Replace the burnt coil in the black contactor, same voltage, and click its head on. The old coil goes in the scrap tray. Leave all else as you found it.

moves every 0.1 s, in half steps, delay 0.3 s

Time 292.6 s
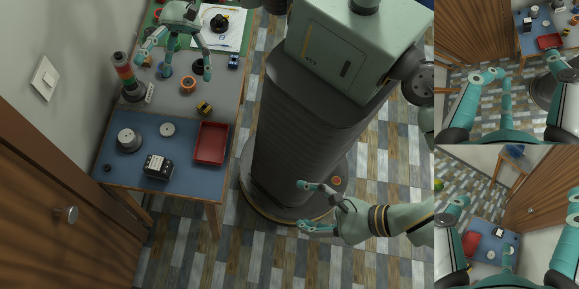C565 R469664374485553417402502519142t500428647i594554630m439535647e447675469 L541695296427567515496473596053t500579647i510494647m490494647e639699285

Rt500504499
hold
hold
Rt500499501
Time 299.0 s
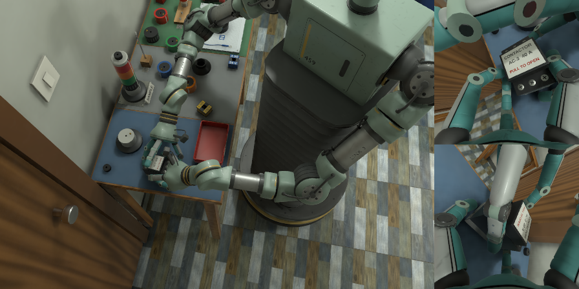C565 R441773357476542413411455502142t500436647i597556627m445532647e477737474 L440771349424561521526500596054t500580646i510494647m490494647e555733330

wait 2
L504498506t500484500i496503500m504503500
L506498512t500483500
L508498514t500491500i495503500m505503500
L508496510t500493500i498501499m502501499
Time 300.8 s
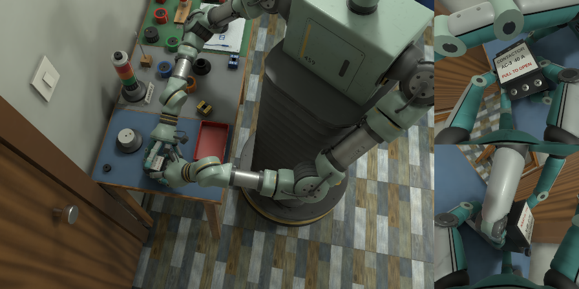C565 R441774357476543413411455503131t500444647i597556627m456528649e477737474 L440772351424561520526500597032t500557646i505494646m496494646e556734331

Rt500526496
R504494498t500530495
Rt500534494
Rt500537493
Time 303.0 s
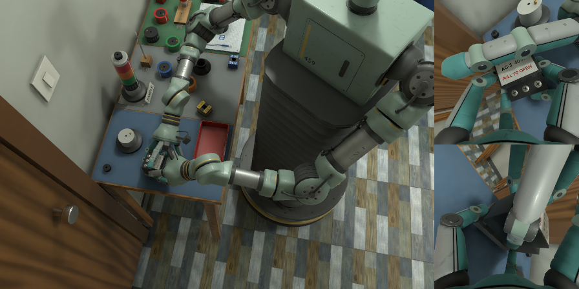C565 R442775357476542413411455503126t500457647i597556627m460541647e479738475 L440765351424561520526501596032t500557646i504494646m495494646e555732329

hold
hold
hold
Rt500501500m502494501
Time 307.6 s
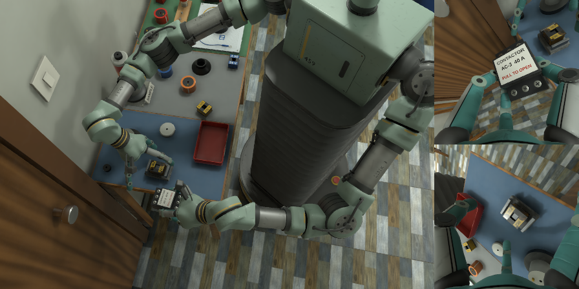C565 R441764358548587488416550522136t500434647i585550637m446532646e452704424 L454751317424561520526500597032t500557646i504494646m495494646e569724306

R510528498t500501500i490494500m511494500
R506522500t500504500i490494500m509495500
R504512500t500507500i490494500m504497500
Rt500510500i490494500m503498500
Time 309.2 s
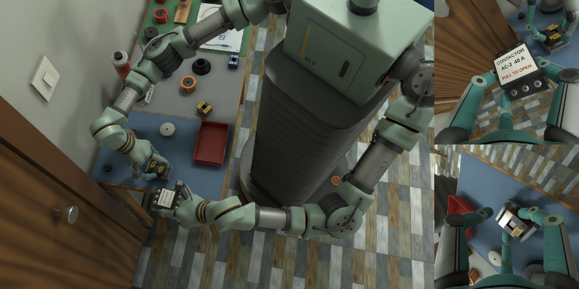C565 R443771357548587487416550523052t500464646i529516646m471516646e454708423 L454751317424561520526500597032t500557646i504494646m495494646e569724306

hold
Rt500509500i493496500m507496500
Rt500502500i498499500m502499500
Rt500506498i493496498m507496498
Rt500506500i496497500m504498500
Rt500504500i496498500
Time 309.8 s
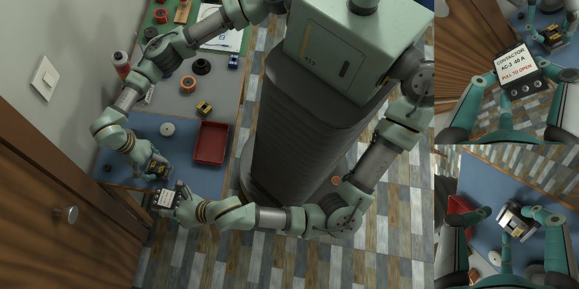C565 R443771357548587487416550523052t500466647i530517647m470517647e454709423 L454751317424561520526500597032t500557646i504494646m495494646e569724306

Rt500503501i497498501m503499501
Rt500501500i499500500m501500500
Rt500504499i495497498m505497498
Rt500507497i490495496m510494496
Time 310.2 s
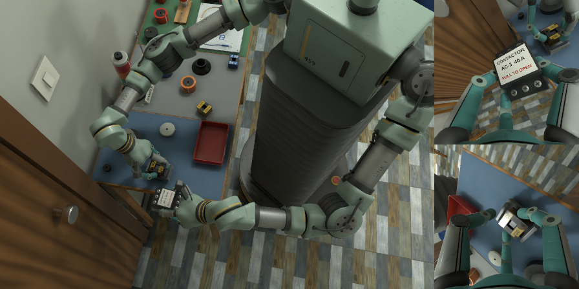C565 R443771357548587487416550523044t500471646i526515646m474515646e454708423 L454751317424561520526500597032t500557646i504494646m495494646e569724306

Rt500508497i488493495m512493495
hold
Ri489495496
hold
hold
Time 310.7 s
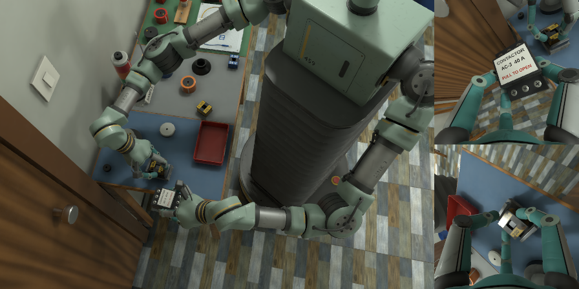C565 R442771357548587487416550523035t500479644i525512646m475512646e454709423 L454751317424561520526500597032t500557646i504494646m495494646e569724306

R504492502
R504490502
R504482502
R504472500
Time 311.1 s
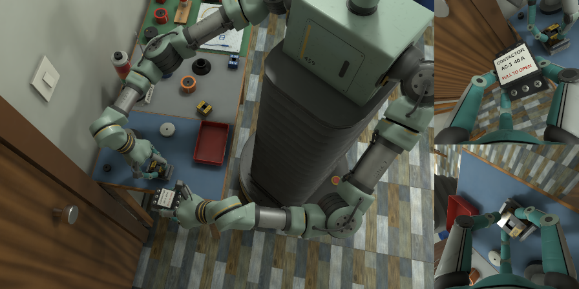C565 R443771357548587487416550523033t500480643i525511645m475511645e454708423 L454751317424561520526500597032t500557646i504494646m495494646e569724306

R504460500
R504450500
R512436506498502500500
R528422514
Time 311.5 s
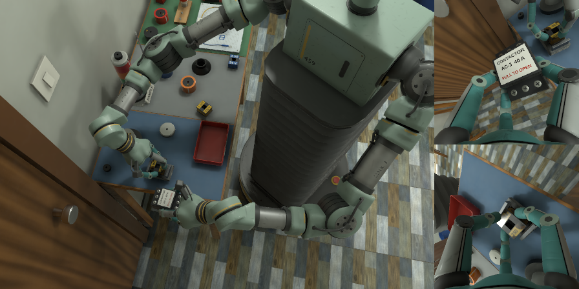C565 R443769357548587487416550523033t500480643i525510645m475510645e453707424 L454751317424561520526500597032t500557646i504494646m495494646e569724306

R554418528498506500500
R582430541500508500500
R606452555500510500500
R619474559500512500500e511540592
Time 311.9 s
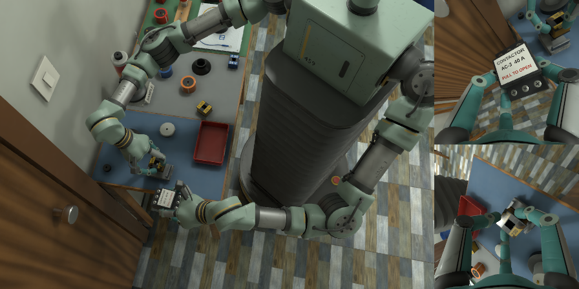C565 R444761358548587487417550523033t500480643i525510645m475510645e451705427 L454751317424561521526500597032t500557646i504494646m495494646e569724306

R625494561500512500500e521550586
R625512561500512498500e527554578
R621530559500512498500e533556572
R614548557500512498500
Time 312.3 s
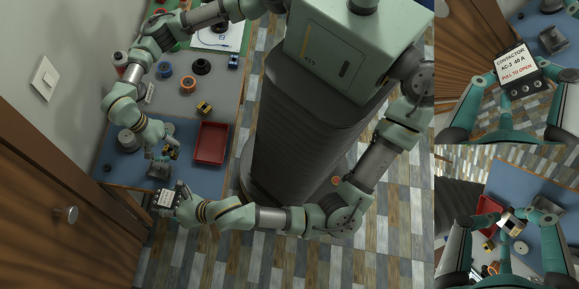C565 R460752366547587483418550528032t500480643i525510645m475510645e451709446 L454751317424561521526500597032t500557646i504494646m495494646e569724306

R600560549500510498500
R582568541500508500500
R560568529500506500500
R542564520
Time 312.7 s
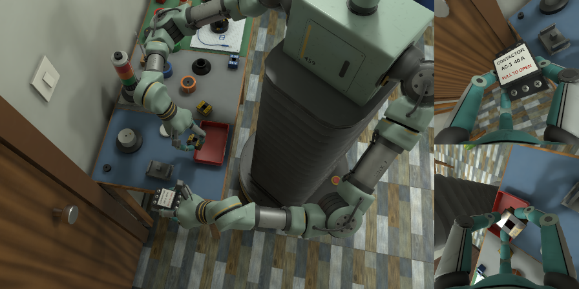C565 R478758375546587480420550533032t500480643i525510645m475510645e457718458 L454751317424561521526500597032t500557646i504494646m495494646e569724306

R526554512
R516542506
R510532504
R506522502
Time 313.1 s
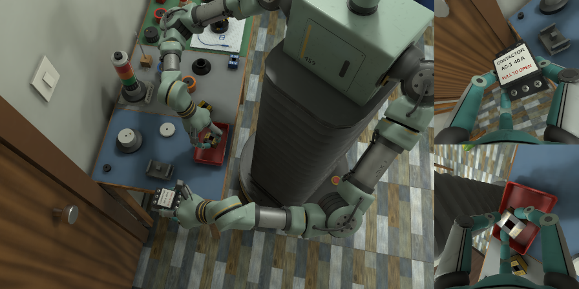C565 R488769380545587479421550536032t500480643i525510645m475510645e462724463 L454751317424561520526500597032t500557646i504494646m495494646e569724306

R504516502
hold
hold
hold
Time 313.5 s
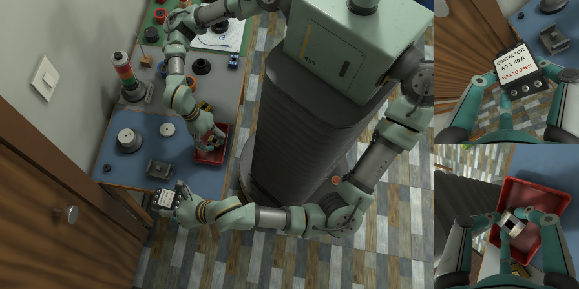C565 R489774381545587479421550536032t500480643i525510645m475510645e463725464 L454751317424561520526500597032t500557646i504494646m495494646e569724306

hold
hold
hold
R502496498
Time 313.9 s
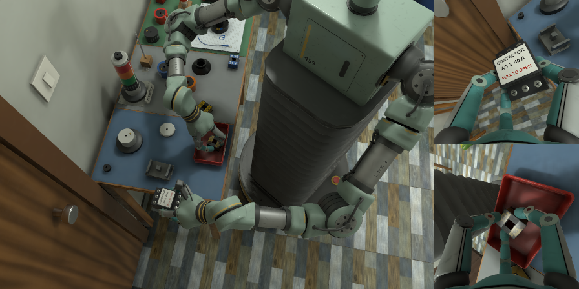C565 R489775381545587479421550536032t500480643i525510645m475510645e463726464 L454751317424561520526500597032t500557646i504494646m495494646e569724306

hold
hold
hold
hold
Rt500498500i491499497m509499497
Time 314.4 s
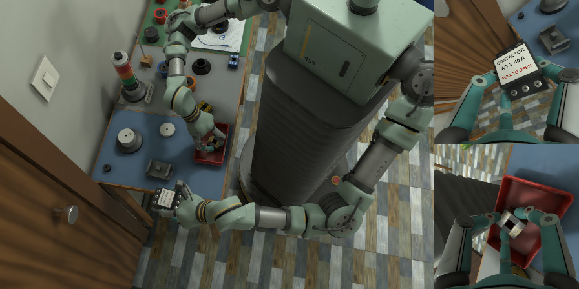C565 R489775381545587479421550536032t500480643i525510645m475510645e463726464 L454751317424561520526500597032t500557646i504494646m495494646e569724306

Rt500491502i499503500m501503500
Rt500483503i507508501m493508501
Rt500482503i510509501m490509501
Ri510508501m490508501
Ri505504500m495504500
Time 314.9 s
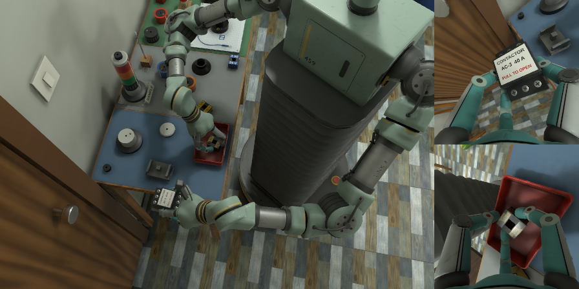C565 R489775381545587479421550536042t500472645i527513646m474513646e463726464 L454751317424561520526500597032t500557646i504494646m495494646e569724306

Rm498502500
hold
R502490502
R502478502
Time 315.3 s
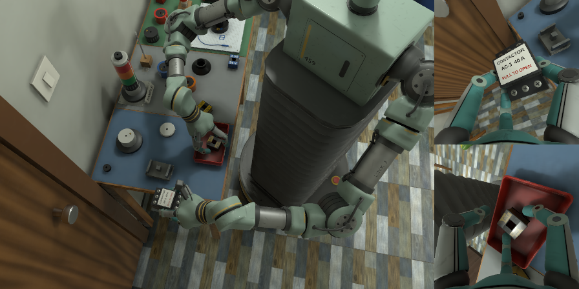C565 R489775381545587479421550536065t500460647i535520646m465520646e463726464 L454751317424561520526500597032t500557646i504494646m495494646e569724306

R502452502500502500500
R500422506e484476498
R498392516500504498500
R492370532498506496500
R489366558496512494500
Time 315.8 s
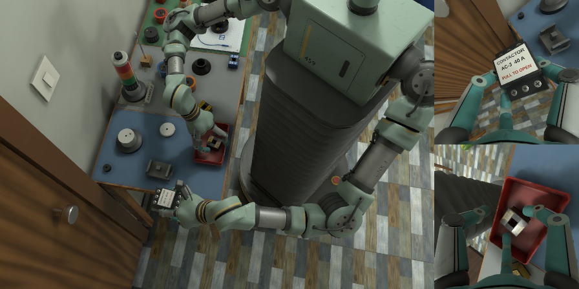C565 R489771381545587479421550536065t500460647i535520646m465520646e462725464 L454751317424561520526500597032t500557646i504494646m495494646e569724306

R481376586496518494500
R475406612498522494500
R469448632500526496500
R469498632502526500500
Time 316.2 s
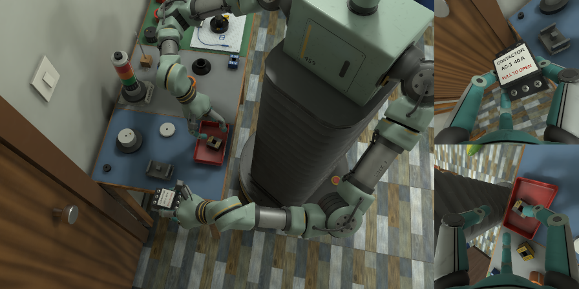C565 R486750388546585474425552540065t500460647i535520646m465520646e458714472 L454751317424561521526500597032t500557646i504494646m495494646e569724306

R471548620504524504500
R479580592506518506500
R487592562
R494586534504506504500
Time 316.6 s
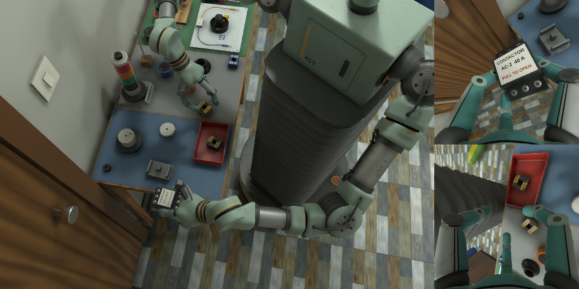C565 R482745406543585469431553549065t500460647i535520646m465520646e462701491 L454751317424561521526500597032t500557646i504494646m495494646e569724306

R498574518
R502552508
R502530506
hold
